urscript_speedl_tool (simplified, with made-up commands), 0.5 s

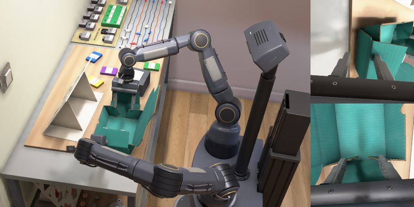R -69 1236 1362, -5 96 -28, -99 -1 14, 66. L -134 1248 1113, 20 72 67, 8 -69 72, 48. Base. Camera 1330, 4 67 75, 100 -6 0

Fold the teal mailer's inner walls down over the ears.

right: speedl(in_tool([0.006, 0.001, 0.030, 0.06, 0.00, 0.00]), a=5)
right: rq_move(231)
left: speedl(in_tool([0.004, 0.065, 0.048, 0.50, 0.01, -0.03]), a=5)
left: rq_move(143)
set_base([0.000, 0.000, 0.000])
